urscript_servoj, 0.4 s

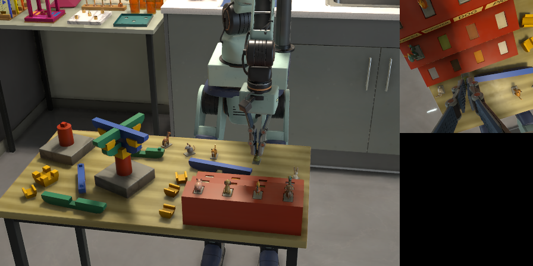R joints -27 33 -18 104 13 46 8, 504 106 123, -1 -1 -100, -9 -100 1, 6. Torso joints 344. Base. Camera 1847 224 927, -85 -18 -49, -19 98 -3
servoj([-0.4637, 0.5728, -0.3080, 1.8074, 0.2189, 0.8063, 0.1376])
rq_move(244)
set_torso([0.344])
set_base([0.000, 0.000, 0.0000])

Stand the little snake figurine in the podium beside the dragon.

servoj([-0.3896, 0.7743, -0.2667, 1.4113, 0.2151, 0.9784, 0.0805])
rq_move(255)
set_base([0.000, 0.000, 0.0001])
